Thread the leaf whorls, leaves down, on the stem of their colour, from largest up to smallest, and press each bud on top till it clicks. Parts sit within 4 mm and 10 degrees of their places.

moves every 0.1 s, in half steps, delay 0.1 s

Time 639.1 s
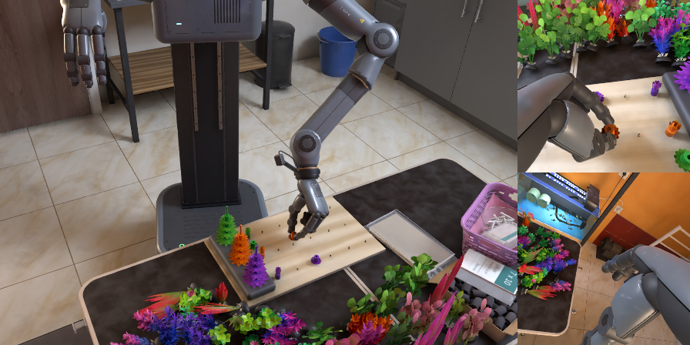C537 R429604469500600499516499401096t517487622i529606623m506607625r482607621e352572544 L531718481459588478432486572001t516467623i524442625m506456568r487459561e584631570

L448422476e499480469
L432420469e490488457
L427424467e483494452
L424432466e474500448
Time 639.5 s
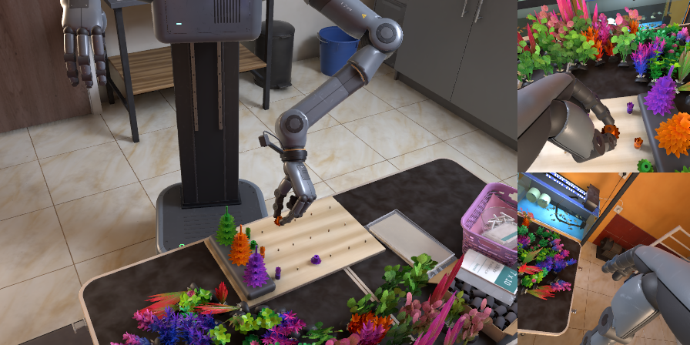C537 R429604469500600499516499401096t517487622i529606623m506607625r482607621e352572544 L519701475459588478432486572001t516467623i524443625m506456568r487459560e584627564

L425442468e468502447
L437458473
L454476479
L476490490
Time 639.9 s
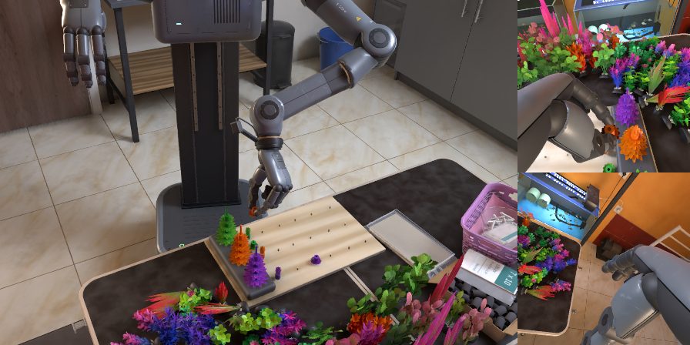C537 R429604469500600499516499401096t517487622i529606623m506607625r482607621e352572544 L505691469459588478432486572001t516467623i524443625m506456568r487459560e578627553

hold
L500500500
hold
L498500496
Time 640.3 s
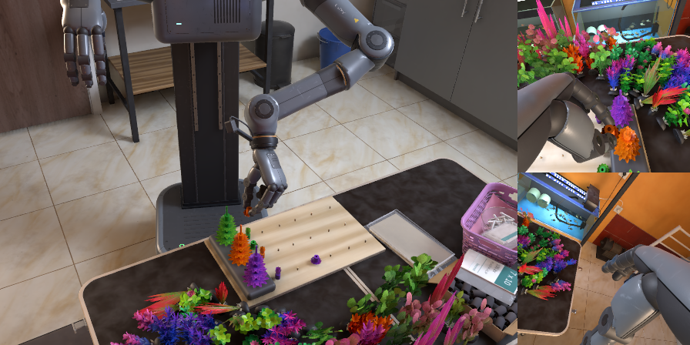C537 R429604469500600499516499401096t517487622i529606623m506607625r482607621e352572544 L503690468459588478432486572001t516467623i524443625m506456568r487459560e576628551

L489502483
L478502473
L478504473
L487506480
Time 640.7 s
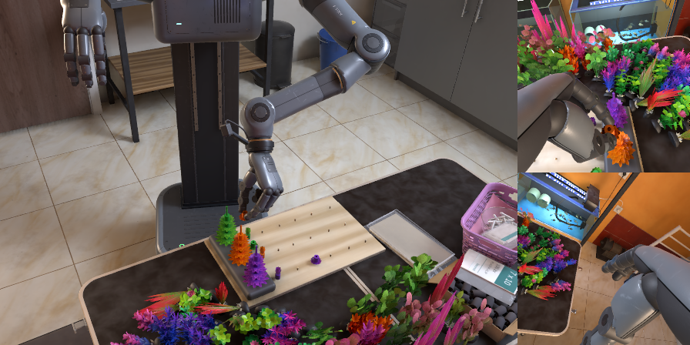C537 R429604469500600499516499401096t517487622i529606623m506607625r482607621e352572544 L500690465459588478432486572001t516467623i524443625m506456568r487459560e573629549

L494510489
L499510498
L500512500
L500512500
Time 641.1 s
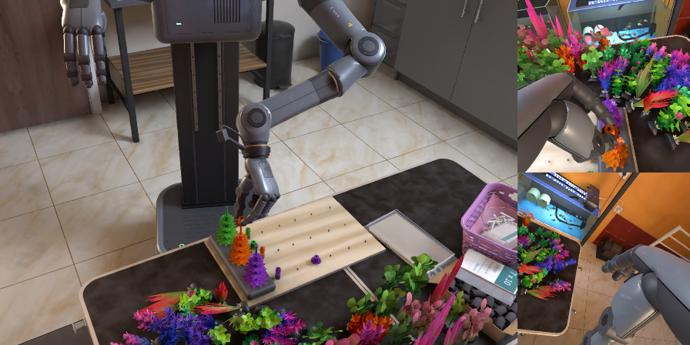C537 R429604469500600499516499401096t517487622i529606623m506607625r482607621e352572544 L498692463459588478432486572001t516467623i524443625m506456568r487459560e571630547

hold
hold
hold
L498520501e496502497
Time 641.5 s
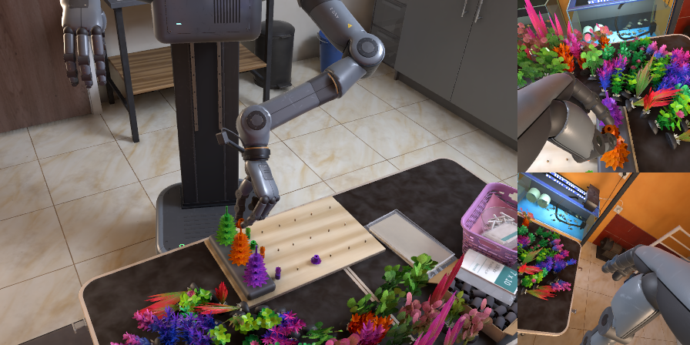C537 R429604469500600499516499401096t517487622i529606623m506607625r482607621e352572544 L498694463459588478432486572001t516467623i524443625m506456568r487459560e570631547

L498538501t502497500i500503499m500500501r500500501
L500530500t501499500i500501500r500500501
L503512501t500501500i500499500m500500499r500500499
L500502500i500499500m500500499r500500499
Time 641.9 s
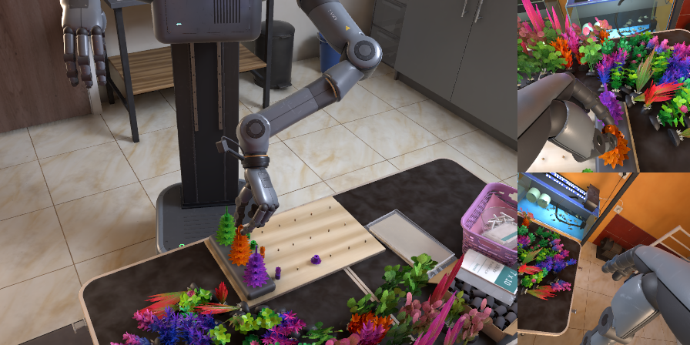C537 R429604469500600499516499401096t517487622i529606623m506607625r482607621e352572544 L498699463459588478432486572002t517468624i524442625m506456568r487459561e569632547

Lt499502500i500498500
Lt500501500i500499500
hold
Lt500499500i500498500m500500504r500501503
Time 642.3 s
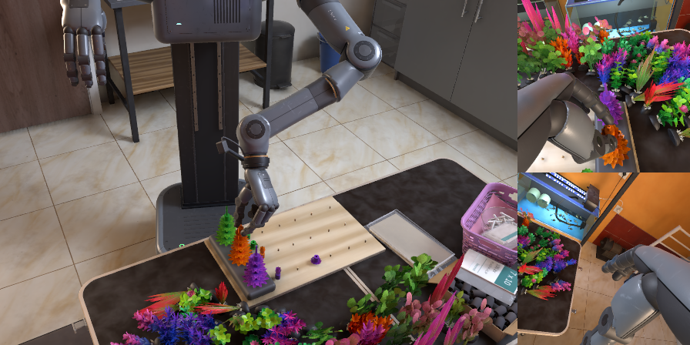C537 R429604469500600499516499401096t517487622i529606623m506607625r482607621e352572544 L498699463459588478432486572004t516469623i525440625m506456567r487459560e569633547

L510496506m500500505r500501505
L526492513m500500506r500501505
L548496521
L573508524r500500502e547478540
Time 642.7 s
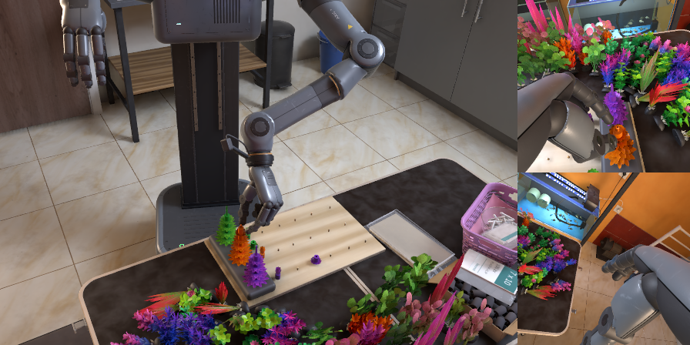C537 R429604469500600499516499401096t517487622i529606623m506607625r482607621e352572544 L502698464459588478432486572004t516469623i525439625m506457573r487460565e571632549

L589520520m500500501e546476543
L593534511t500501500e539480542
L591544504e529488536
L591548503e523492533
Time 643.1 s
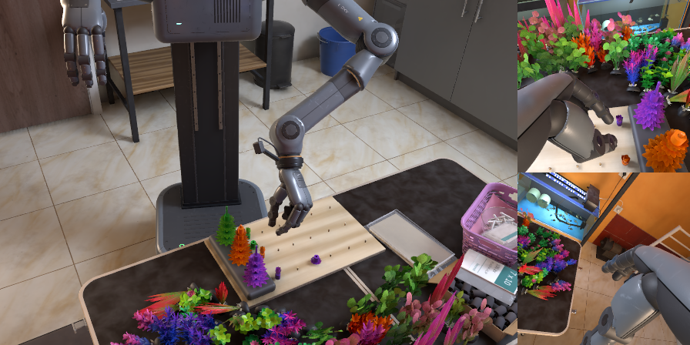C537 R429604469500600499516499401096t517487622i529606623m506607625r482607621e352572544 L521704468459588478432486572005t516469623i525438625m506457574r487460566e580628558

L588550502e515498528
L583552502e508504523
L569550501e502508517
L546542500e498512508
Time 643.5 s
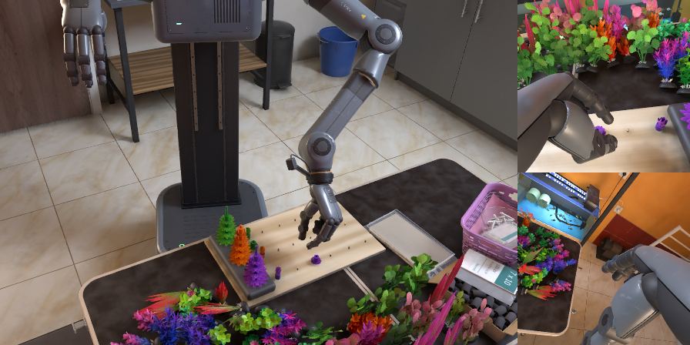C537 R429604469500600499516499401096t517487622i529606623m506607625r482607621e352572544 L539715468459588478432486572005t516469623i525438625m506457574r487460566e584627564

L523526501
L508510502
hold
hold
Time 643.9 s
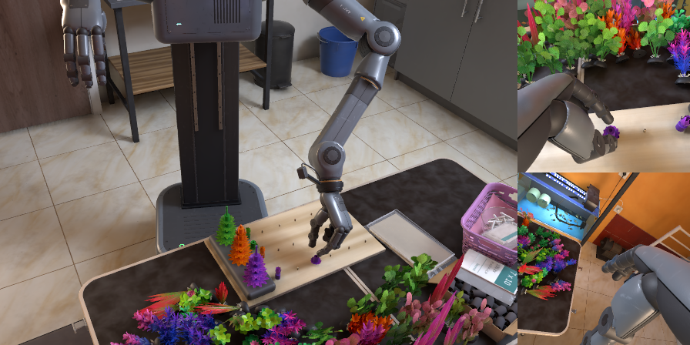C537 R429604469500600499516499401096t517487622i529606623m506607625r482607621e352572544 L544720468459588478432486572005t516469623i525438625m506457574r487460566e583629565

hold
L503516494
L505530488
L504530491
L503520496t501497500i500504500
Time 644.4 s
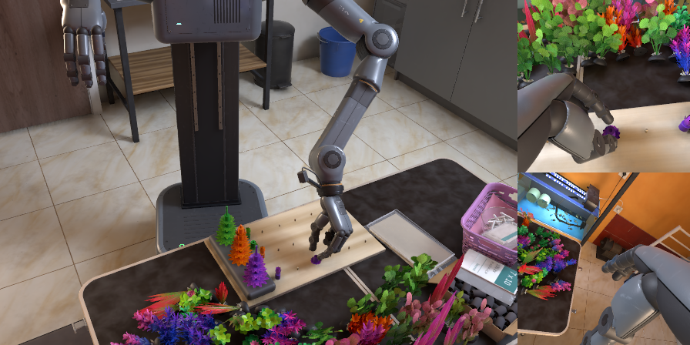C537 R429604469500600499516499401096t517487622i529606623m506607625r482607621e352572544 L544723467459588478432486572005t516469623i525438625m506457574r487460566e582631564

L500510500t500495500i499506500
L501504502t500495500i499506500
Lt500499500
Lt501496499i500505498
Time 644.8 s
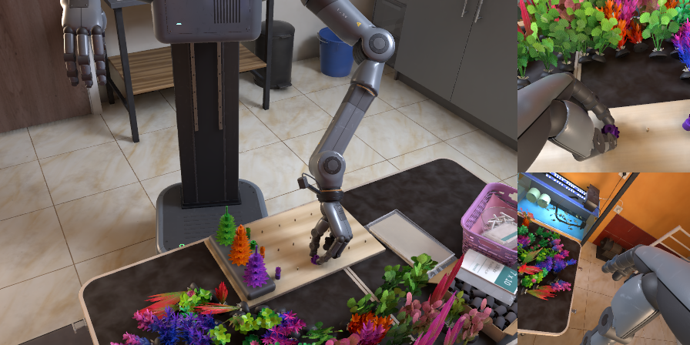C537 R429604469500600499516499401096t517487622i529606623m506607625r482607621e352572544 L544725466459588478432486572002t516467624i524442626m506457574r487460566e580633564

Lt501492497i499509496m500500497r500500497
hold
L500500500t501490497i499509497m500500497r500500497
L500488500t502491498m500500497r500500497
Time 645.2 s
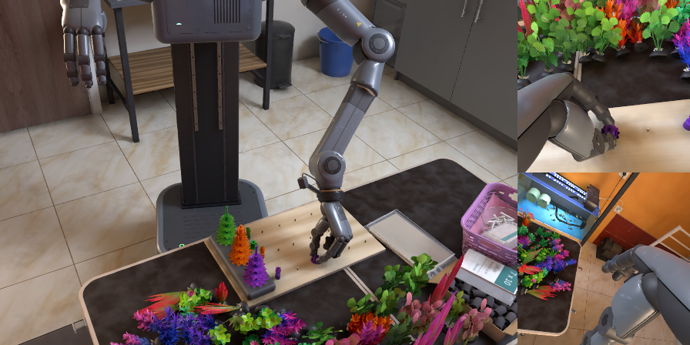C537 R429604469500600499516499401096t517487622i529606623m506607625r482607621e352572544 L544726466459588478432486572001t516467623i524443625m506457572r487460564e580633564

L500472500m500500497r500500497
L494450497e519466497
L482434492m500500497r500500497e520460491
L460424481e512464480
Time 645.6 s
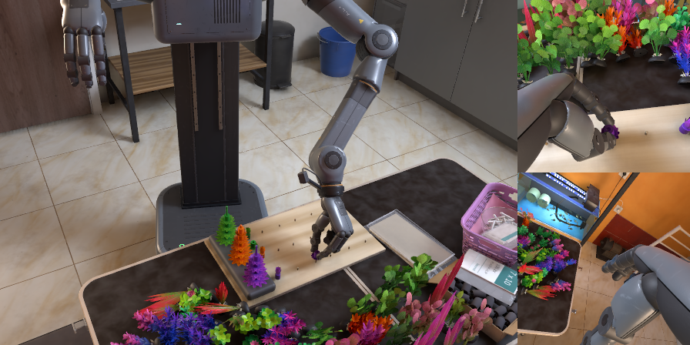C537 R429604469500600499516499401096t517487622i529606623m506607625r482607621e352572544 L544720466459588478432486572000t516466623i524443625m506457569r487460561e582629564

L439422472m500500497r500499497e499474469
L423422465e488480458
L419426465m500499498e481486453
L414434465t503494499i500507498r500499499e472492449
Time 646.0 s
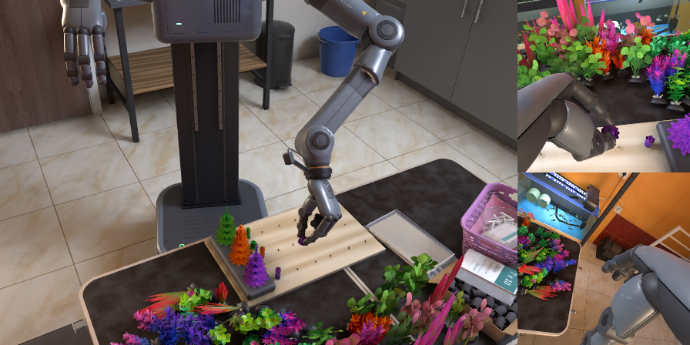C537 R429604469500600499516499401096t517487622i529606623m506607625r482607621e352572544 L532703461459588477431486572000t516466623i524443625m506456566r487459558e583623558

L416442464t503496499i500505498m500499500r500499501e467496448
L428458469t502495499m500500502r500500502e466500455
L449476478m500500503r500501503
L475490488
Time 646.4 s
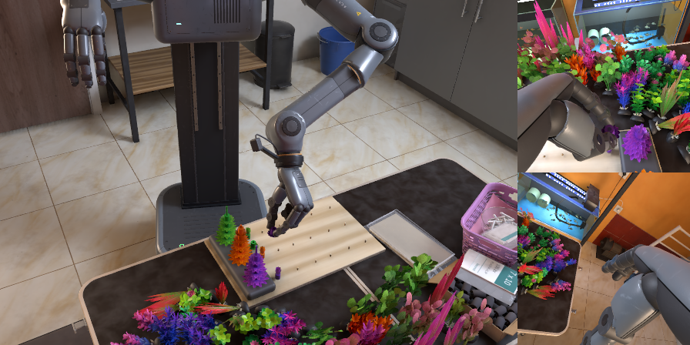C537 R429604469500600499516499401096t517487622i529606623m506607625r482607621e352572544 L515691454459588478432486572001t517467624i524443625m506455565r487458558e576622548

hold
hold
L500500500
L498500496
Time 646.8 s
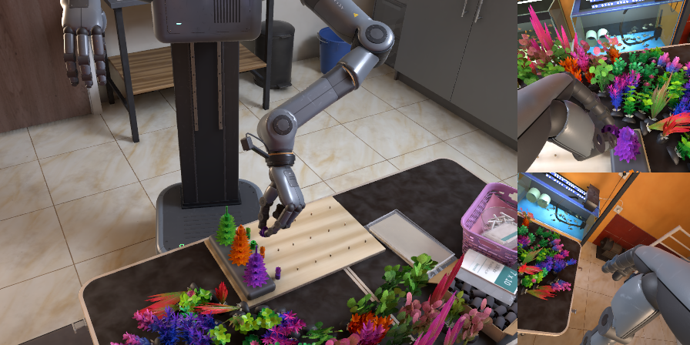C537 R429604469500600499516499401096t517487622i529606623m506607625r482607621e352572544 L512690452459588478432486572001t517467624i524443625m506456568r487459560e574623546

L489500483
L477502471
L478504473
L485506481
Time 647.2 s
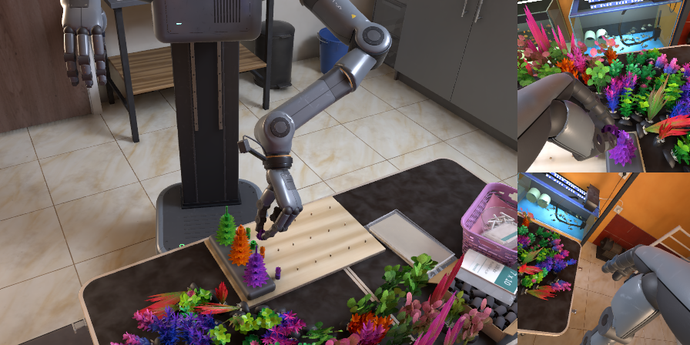C537 R429604469500600499516499401096t517487622i529606623m506607625r482607621e352572544 L509690449459588478432486572001t517467624i524443625m506456568r487459560e571623543

L494508489
L498510496
L500512500
L500512500
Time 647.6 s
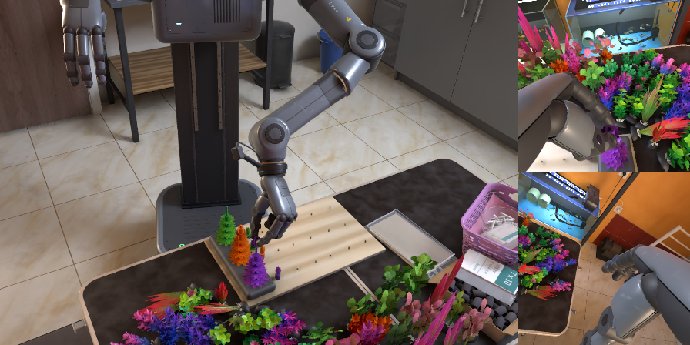C537 R429604469500600499516499401096t517487622i529606623m506607625r482607621e352572544 L507692446459588478432486572001t517467624i524443625m506456568r487459560e568625541

hold
hold
L501500502
hold
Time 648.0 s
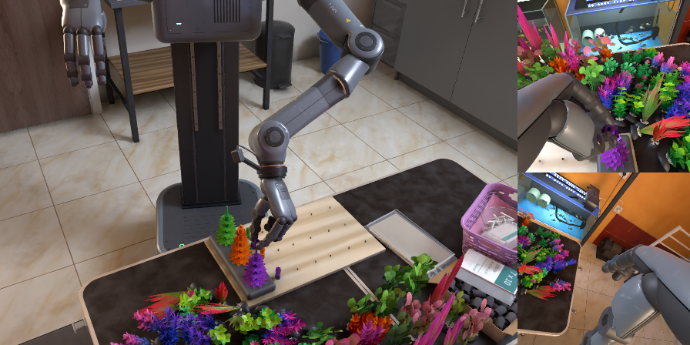C537 R429604469500600499516499401096t517487622i529606623m506607625r482607621e352572544 L507694446459588478432486572001t517467624i524443625m506456568r487459560e568626541

hold
hold
L500520500
L500538500t501496499i500504499m500500501r500500501e490512499
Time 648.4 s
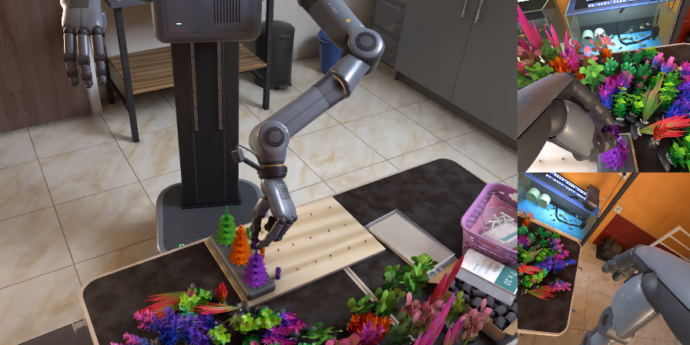C537 R429604469500600499516499401096t517487622i529606623m506607625r482607621e352572544 L507694446459588478432486572001t517467624i524443625m506456568r487459560e568626541

L500532500t500499500i500501500
L500512500t500501500i500499500m500500499r500500499
Lt500501500i500499500m500500499r500500499
Lt500502500i500498500
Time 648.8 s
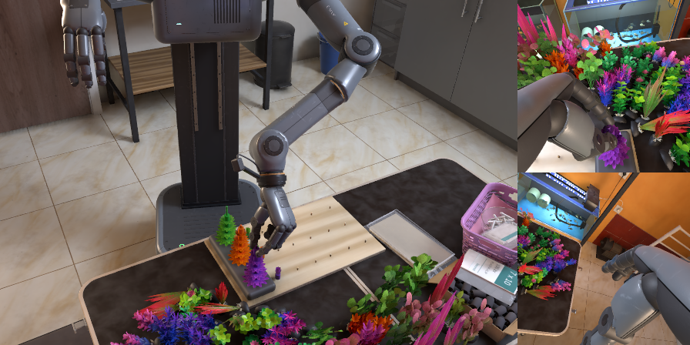C537 R429604469500600499516499401096t517487622i529606623m506607625r482607621e352572544 L507699446459588478432486572003t516468624i524442625m506456568r487459561e566628541

Lt500503500i500498500
Li500498500
Lt501500500i500498500m500500503r500500503
L507496505t500502500i500495500m500501505r500501505
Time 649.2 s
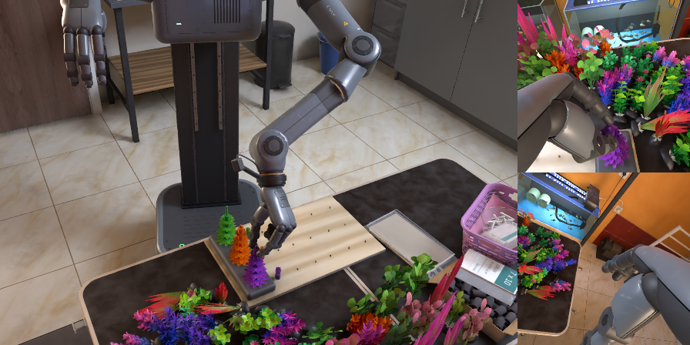C537 R429604469500600499516499401096t517487622i529606623m506607625r482607621e352572544 L507699446459588478432486572007t516471624i525440625m506456567r487459560e566628541

L523492513t500503500i500495500m500500505r500501505
L534498529m500500504r500500504
L537510550m500500503r500500502
L528528567
